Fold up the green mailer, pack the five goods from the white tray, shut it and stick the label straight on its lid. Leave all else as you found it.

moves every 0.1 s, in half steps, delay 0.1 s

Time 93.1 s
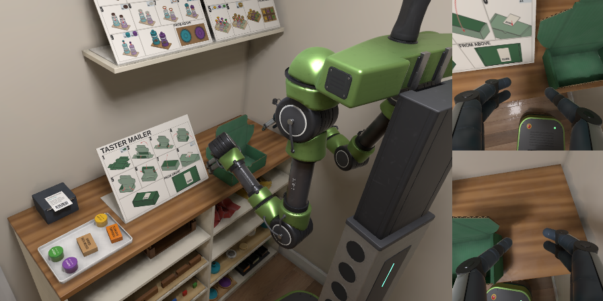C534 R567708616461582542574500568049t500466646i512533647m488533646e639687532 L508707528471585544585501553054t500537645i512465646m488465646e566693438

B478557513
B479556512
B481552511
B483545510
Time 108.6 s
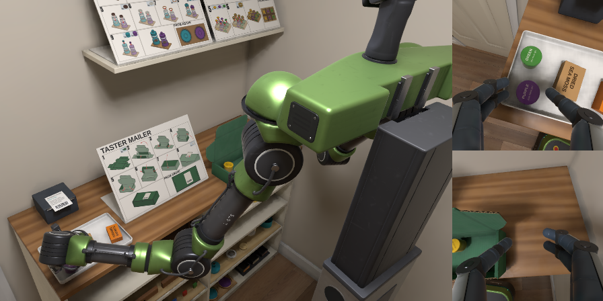C534 R569707616459582540570500571049t500466646i512533647m488533646e617676522 L395731432459587527555500584058t500538645i512463646m488463647e495684403

L503524498m500505500
Lt500495500i500505500m500505500
L502504499i500505500m500505500
Lt500496500m500505500
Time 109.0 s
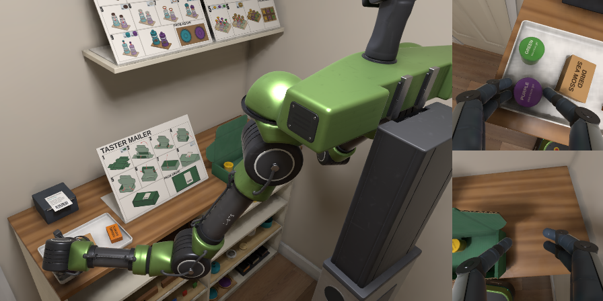C534 R569707616459582540570500571049t500466646i512533647m488533646e617676522 L395736432459587528555500583046t500532645i512468646m488469647e495684403

Lt500496500i500505500m500505500
Lt500496500i500505500m500505500
Lt500501500m500501500
Lt500498500i500501500m500502500
L502494499t500492498i500505499m500506498
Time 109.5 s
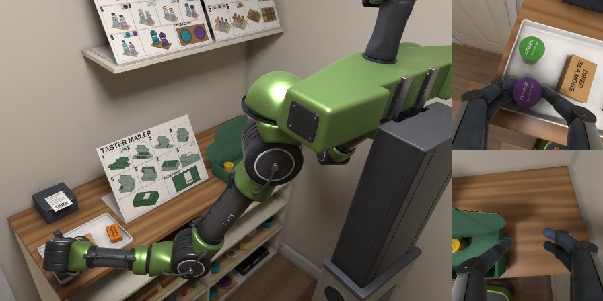C534 R569707616459582540570500571049t500466646i512533647m488533646e617676522 L395737432459587528555500583040t500530645i512473647m488473647e495684403

L502486499t500485496i500509498m500510497
L502464499t500484495i500511497m500512497
L502430499i500512497m500512497
L502416499m500513497
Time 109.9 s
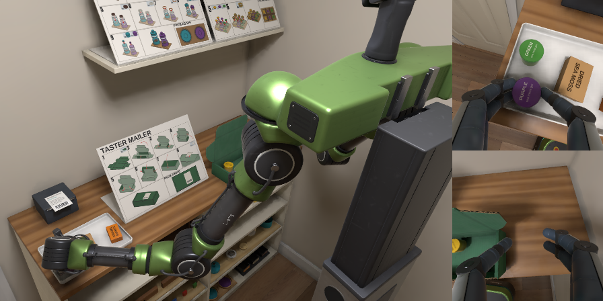C534 R569707616459582540570500571049t500466646i512533647m488533646e617676522 L395732432459587527555500583037t500527644i512473647m488473647e495684403

L502436499
hold
hold
L502494499
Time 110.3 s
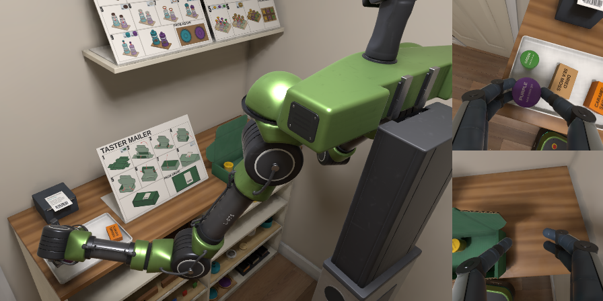C534 R569707616459582540570500571049t500466646i512533647m488533646e617676522 L395724432459587527555500583037t500527644i512473647m488473647e494684403

hold
hold
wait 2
L512468509
L525442522
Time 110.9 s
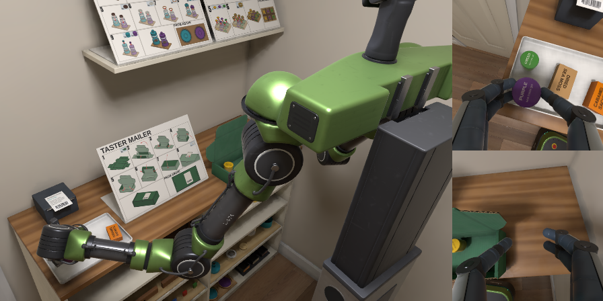C534 R569707616459582540570500571049t500466646i512533647m488533646e617676522 L395724432459587527555500583037t500527644i512473647m488473647e495684403

L550436545500502500500
L571452565500504500500
L588472582
L598486591500504500500
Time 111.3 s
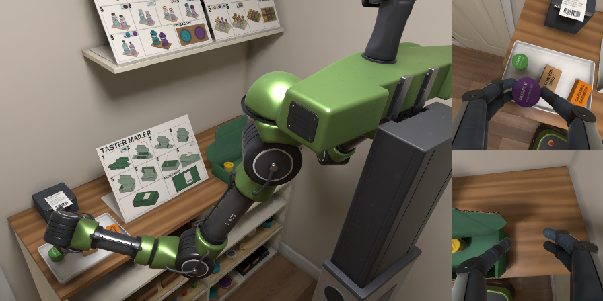C534 R569707616459582540570500571049t500466646i512533647m488533646e617676522 L403715439459587528556500583037t500527644i512473647m488473647e502687406

L603494595501504502500
L604496597501504502500
L607498597502504499500
L607498597502504499500
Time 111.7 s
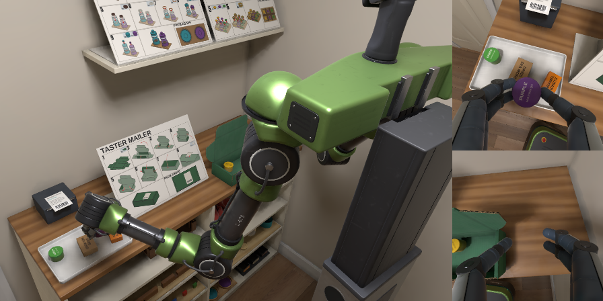C534 R569707616459582540570500571049t500466646i512533647m488533646e617676522 L417714453459587528557501582037t500527644i512473647m488473647e512690408

L607498597502506499500
L605498598
L605496598
L604498597502504499500
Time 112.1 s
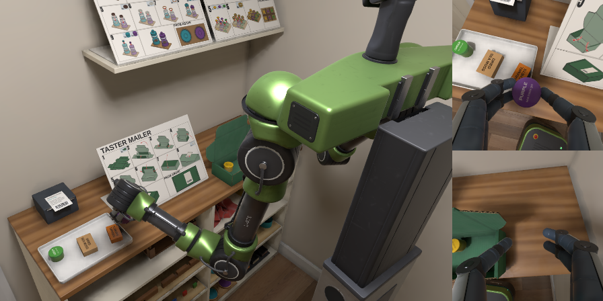C534 R569707616459582540570500571049t500466646i512533647m488533646e617676522 L436714471460587529559500581037t500527644i512473647m488473647e525692409

L606498595502506499500
L606498595
L605496598503506501500
L607498597
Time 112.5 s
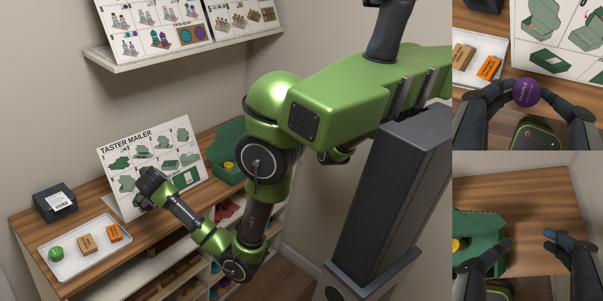C534 R569707616459582540570500571049t500466646i512533647m488533646e617676522 L451714485461587530561500579037t500527644i512473647m488473647e530693408

L604498597
L604498597502504499500
L604498597502506499500
L605496598
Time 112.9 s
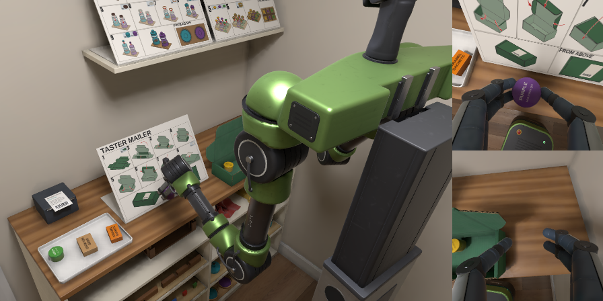C534 R569707616459582540570500571049t500466646i512533647m488533646e617676522 L470714503461587531562500578037t500527644i512473647m488473647e532693409

L607496597
L607496597502504499500
L606498595502506499500
L602496598
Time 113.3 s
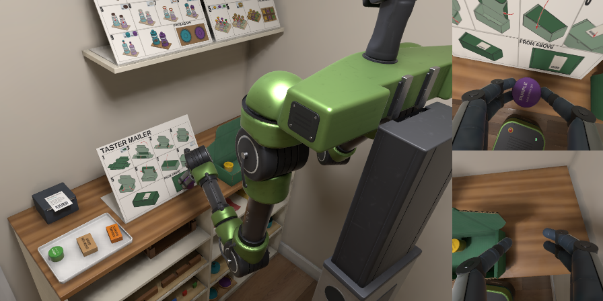C534 R569707616459582540570500571049t500466646i512533647m488533646e617676522 L487714520462587532564500577037t500527644i512473647m488473647e531692414

L600498601500506500500
L596500603t500487497i500513496
L590500609502504499500
L584502613502504499500
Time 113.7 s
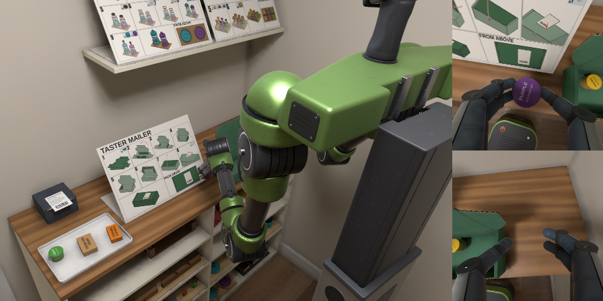C534 R569707616459582540570500571049t500466646i512533647m488533646e617676522 L501714534462587532566501575037t500527644i512473647m488473647e531691423

L581502617
L578502619502504499500
L575502618
L575502618502504499500
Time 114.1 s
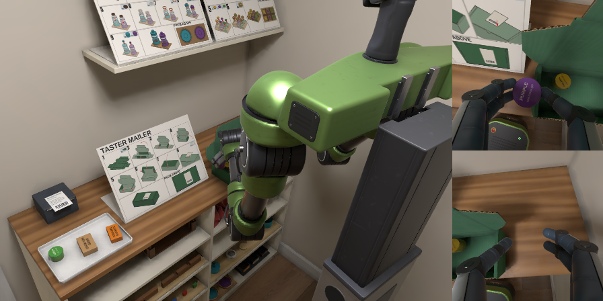C534 R569707616459582540570500571049t500466646i512533647m488533646e617676522 L514715553463587533567501574037t500528645i512474646m488474647e532687438

L574506617
L572512613502504499500
L564530604
L554552591
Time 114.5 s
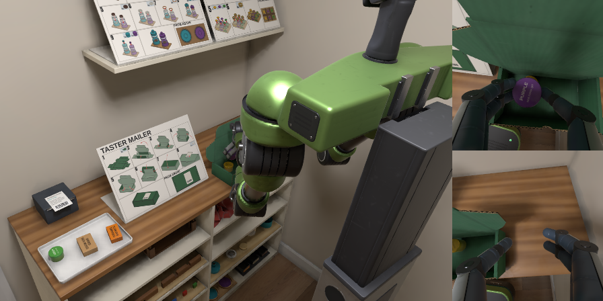C534 R569707616459582540570500571049t500466646i512533647m488533646e617676522 L528717575463587534568501573037t500528645i512474646m488474647e536675459

L538582568
L523600547
L509590523
L500564507
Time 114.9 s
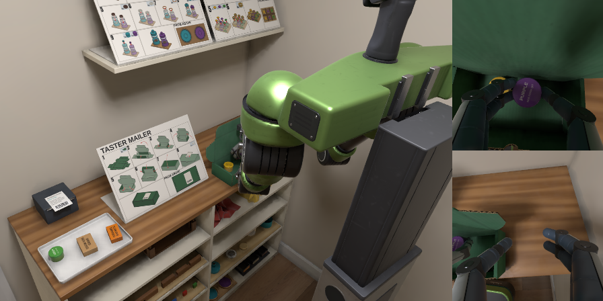C534 R569707616459582540570500571049t500466646i512533647m488533646e617676522 L534730587464587534569501573037t500528645i512474646m488474647e538666470

L496538498
L494520494
L484510481
L472504468t500489498i500509498m500509498
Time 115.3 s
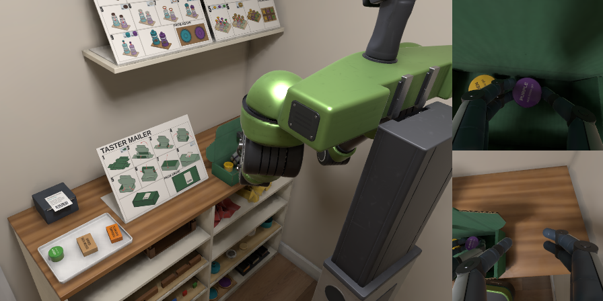C534 R569707616459582540570500571049t500466646i512533647m488533646e617676522 L534736588464587534569500573037t500528645i512474646m488474647e538665471

L463502457t500496499i500503499m500503499
L460498456t500501500i500499500m500499500
L471498466t500502500i500498500m500498500
Lt500503500i500497500m500497500
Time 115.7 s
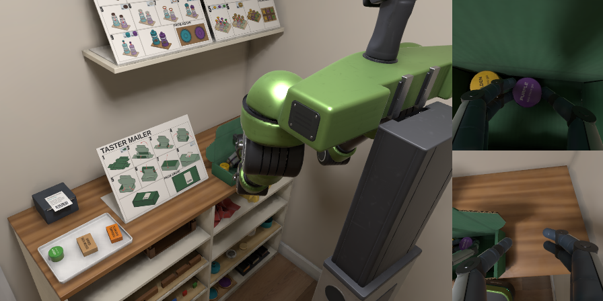C534 R569707616459582540570500571049t500466646i512533647m488533646e617676522 L529737583464587534569500573038t500529645i512473646m488474647e536670465

Lt500504500i500496500m500495500
Lt500505500i500494500m500492500
Lt500503500m500492500
Lt500502500m500495500
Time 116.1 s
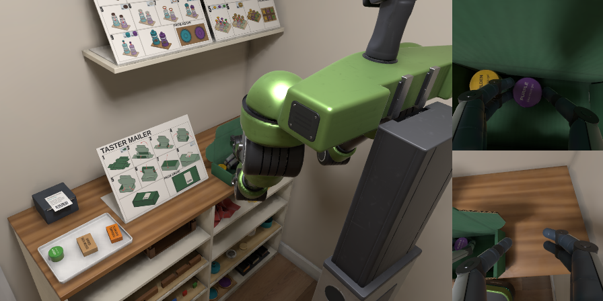C534 R569707616459582540570500571049t500466646i512533647m488533646e617676522 L527737581464587534569500573049t500534645i512468646m488468647e535672463

Lm500499500
hold
L497498495
Lm500501500
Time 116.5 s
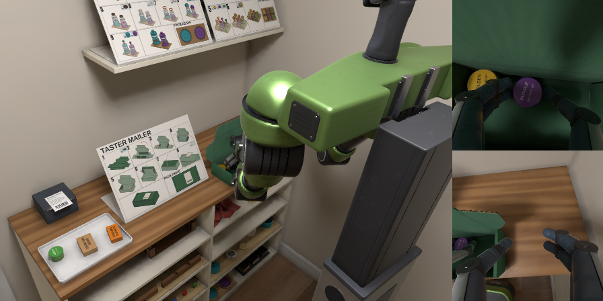C534 R569707616459582540570500571049t500466646i512533647m488533646e617676522 L527737581464587534569500573052t500535645i512466646m488465647e535672463

hold
hold
L501456490
L501414483
L494388466
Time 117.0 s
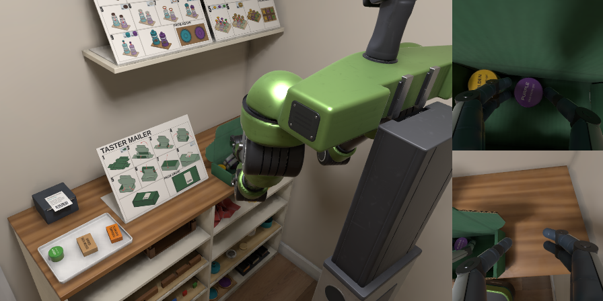C534 R569707616459582540570500571049t500466646i512533647m488533646e617676522 L527736580464587534569500573052t500535645i512466646m488466647e535673462

L480390447500498500500t500504500i500496500m500497500
L460416424500494500500
L444440405499490498500m500497500
L429464393499486498500
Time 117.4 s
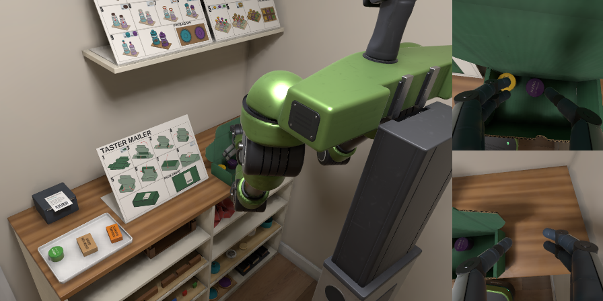C534 R569707616459582540570500571049t500466646i512533647m488533646e617676522 L524718572464587534568499573057t500538645i512463646m488464647e534680452

L423478385499484498500
L416486382499484498500
L414490383499482498500
L409494386498480497500
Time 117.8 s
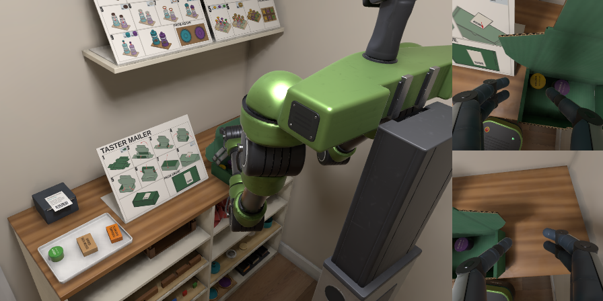C534 R569707616459582540570500571049t500466646i512533647m488533646e617676522 L513714556463587532563499578058t500538645i512463646m488463647e532686441

L406496393498478497500
L399498397498476497500
L395498402498474497500
L391500407498472497500
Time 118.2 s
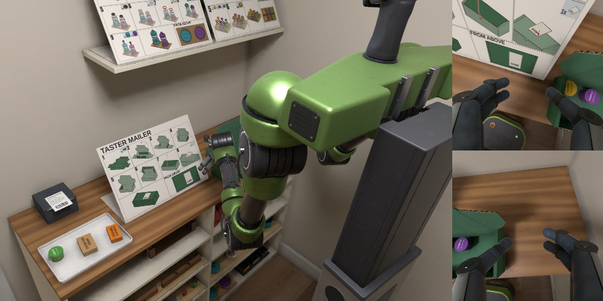C534 R569707616459582540570500571049t500466646i512533647m488533646e617676522 L498714539461588527554498584059t500538645i512463646m488463647e530690428

L389500408498472497500
L391500407499472498500
L389498408499472498500
L391500407499472498500
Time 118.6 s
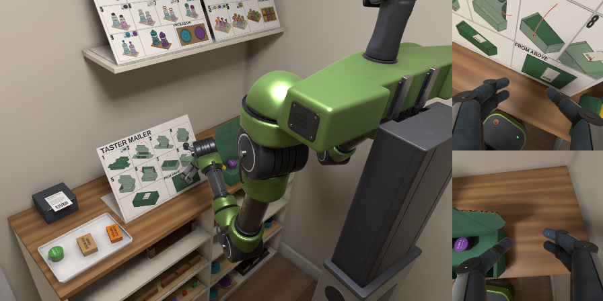C534 R569707616459582540570500571049t500466646i512533647m488533646e617676522 L480714524460589520540497592059t500538645i512463646m488463647e528691421

L390500409498472497500
L389502408498472497500
L389500408498472497500
L389498408499472498500
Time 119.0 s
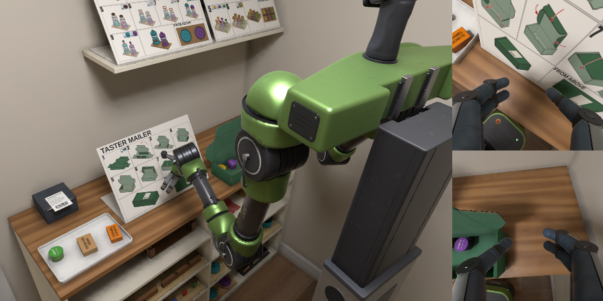C534 R569707616459582540570500571049t500466646i512533647m488533646e617676522 L460714508459590513524497597059t500538645i512463646m488463647e526692416

L390498409501472497500
L390500409500472496500
L389500408498472497500
L389500408498472497500
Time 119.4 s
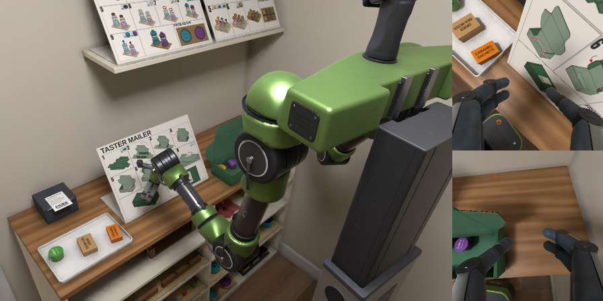C534 R569707616459582540570500571049t500466646i512533647m488533646e617676522 L442714493460591506508497600059t500538645i512463646m488463647e522691416

L389498408498472497500
L390500409498472497500
L390498409499472498500
L390500409499472498500
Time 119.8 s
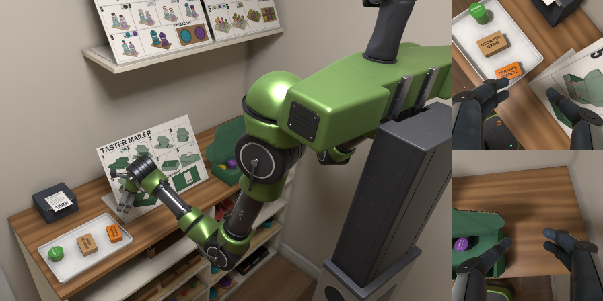C534 R569707616459582540570500571049t500466646i512533647m488533646e617676522 L426714480461592500495497600059t500538645i512463646m488463647e517690417

L389498408499472498500
L389498408498472497500
L392498408500472496500
L392500408500472496500
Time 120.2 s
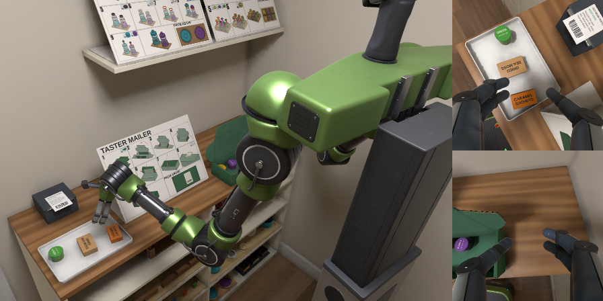C534 R569707616459582540570500571049t500466646i512533647m488533646e617676522 L408714466463593494479498598059t500538645i512463646m488463647e508688417

L392500408498472497500
L395506413499474498500
L404516420499476498500
L424542436499480498500
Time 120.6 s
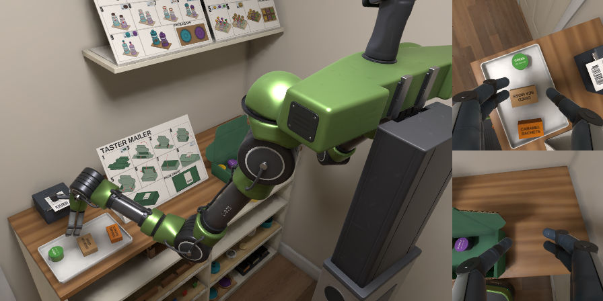C534 R569707616459582540570500571049t500466646i512533647m488533646e617676522 L389715450468594488463499593059t500538645i512463646m488463647e493682416

L447562454500486500500
L472556472500492500500
hold
hold
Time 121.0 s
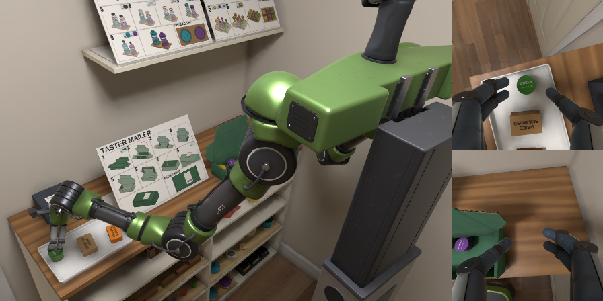C534 R569707616459582540570500571049t500466646i512533647m488533646e617676522 L380723443470594485456500590059t500538645i512463646m488463647e489680415

hold
hold
hold
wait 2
L504498502
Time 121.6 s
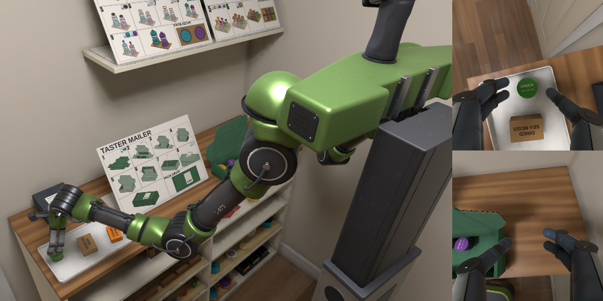C534 R569707616459582540570500571049t500466646i512533647m488533646e617676522 L380725442470594485455500590059t500538645i512463646m488463647e488680415

hold
hold
hold
hold
L500528500
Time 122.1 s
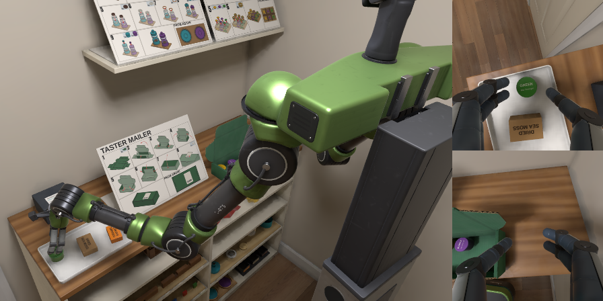C534 R569707616459582540570500571049t500466646i512533647m488533646e617676522 L380725443470594485455500590059t500538645i512463646m488463647e489680415

L501554502
L501568502
L503560501t500496500i500504500m500504500
L502544499t500495500i500505500m500505500
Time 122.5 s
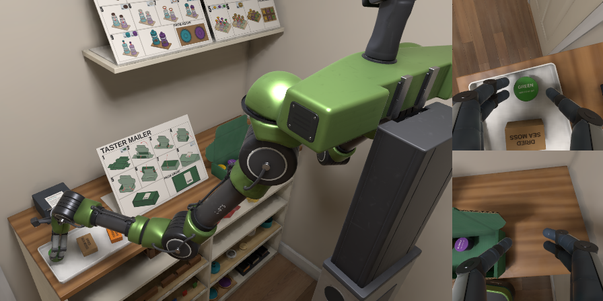C534 R569707616459582540570500571049t500466646i512533647m488533646e617676522 L380734443470594485455500590058t500538645i512463646m488463647e489680415

L502528499m500505500
L502514499t500495500i500505500m500505500
Lt500495500i500505500m500505500
Lm500505500
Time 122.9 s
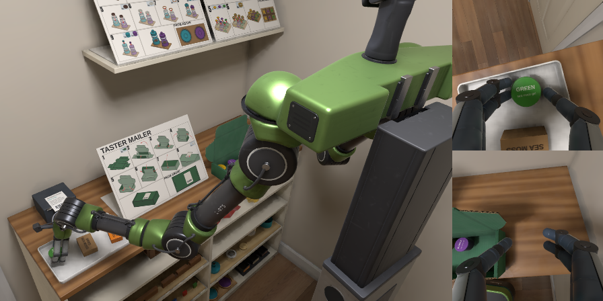C534 R569707616459582540570500571049t500466646i512533647m488533646e617676522 L380737443470594485455500590046t500532645i512469646m488469647e489680415

Lt500495500i500504500m500505500
Lt500495500i500504500m500505500
Li500504500m500505500
Lt500499500i500500501m500501500
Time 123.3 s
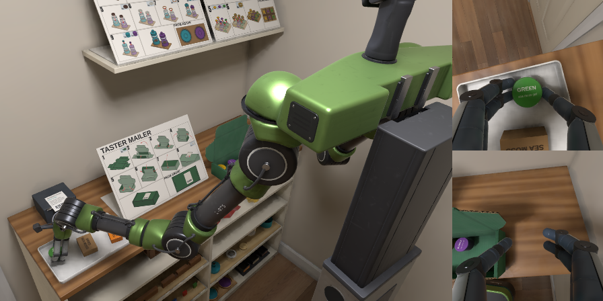C534 R569707616459582540570500571049t500466646i512533647m488533646e617676522 L380738443470594485455500590038t500528645i512472646m488473647e489680415

Lt500495498i500504499m500505498
L502490499t500489497i500508498m500509498
L502478499t500485495i500512496m500512496
L502444499i500511497m500511497
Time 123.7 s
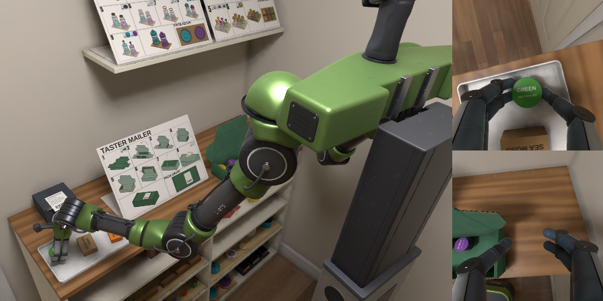C534 R569707616459582540570500571049t500466646i512533647m488533646e617676522 L380737443470594485456500590036t500526645i512473646m488475646e489680415

L502416499t500486496i500512497m500512497
L503424498
L503452498498500501500
hold
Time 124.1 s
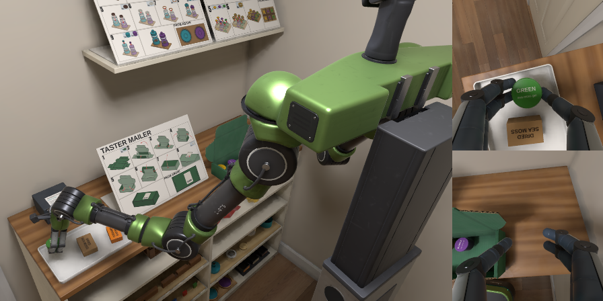C534 R569707616459582540570500571049t500466646i512533647m488533646e617676522 L380726443469594485456500590034t500525644i512473646m488475646e489680415

hold
hold
hold
L511468507500504500500
L527440519500506500500
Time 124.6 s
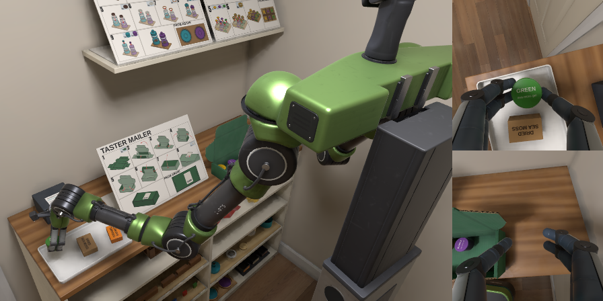C534 R569707616459582540570500571049t500466646i512533647m488533646e617676522 L380725443469594484456500590034t500525644i512473646m488475646e489680416

L551436539500512500500
L576452557500518500500
L594474572500524500500
L605484579500526500500
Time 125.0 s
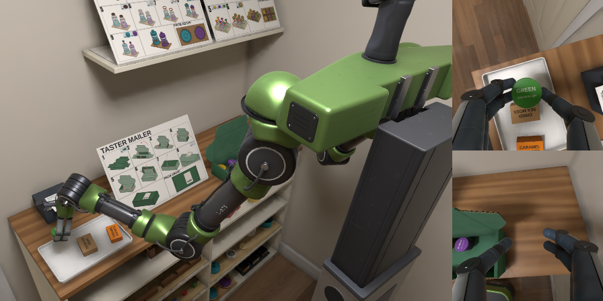C534 R569707616459582540570500571049t500466646i512533647m488533646e617676522 L388716450468594487462500593034t500525644i512473646m488475646e495683417

L611492585500528500500
L612496587502528499500
L613498589502530499500
L613498589501530497500
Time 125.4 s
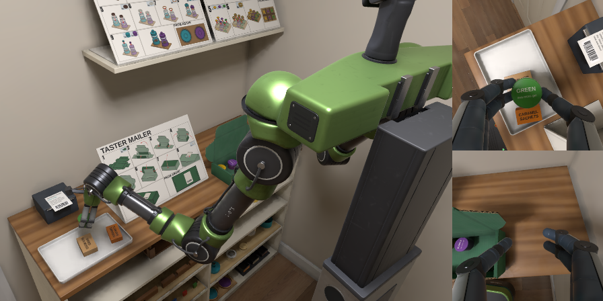C534 R569707616459582540570500571049t500466646i512533647m488533646e617676522 L403715462466594491475500597034t500525644i512473646m488475646e503686418

L613496589499530498500
L612496587500528500500
L612496587502528499500
L614498586502528499500
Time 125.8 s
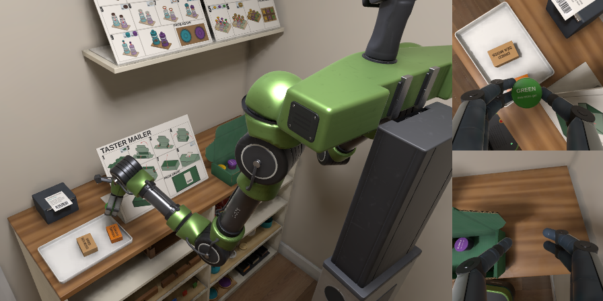C534 R569707616459582540570500571049t500466646i512533647m488533646e617676522 L424715479465594497493501600034t500525644i512473646m488475646e514690418

L612496587502530499500
L614498586502530499500
L612496587502530499500
L612498587499528498500
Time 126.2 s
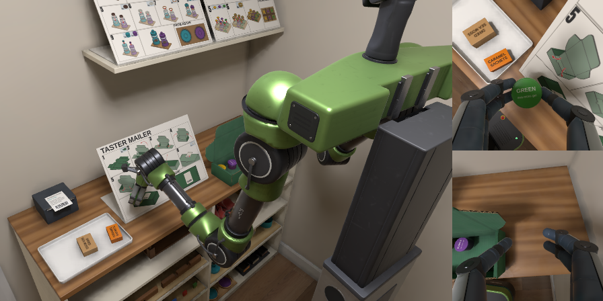C534 R569707616459582540570500571049t500466646i512533647m488533646e617676522 L442714493465594503510500600034t500525644i512473646m488475646e520691419

L612496587499528498500
L612496587500530500500
L612496587502530499500
L612496587502530499500
